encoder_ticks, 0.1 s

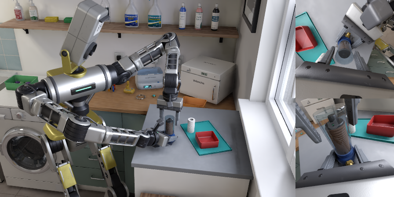R joints 83 -14 -116 68 7 18 -103, 342 310 24, -20 90 -39, 98 21 0, 58. L joints -23 118 21 125 109 -71 168, 341 310 104, 0 0 -100, -81 -58 0, 60. Torso joints 348. Base. Camera 1247 -472 851, -72 52 -46, 59 81 0
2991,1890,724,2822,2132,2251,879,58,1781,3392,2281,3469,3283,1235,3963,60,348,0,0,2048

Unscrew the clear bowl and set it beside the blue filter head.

2990,1889,723,2821,2132,2251,879,45,1778,3390,2283,3469,3280,1235,3939,60,348,0,0,2048
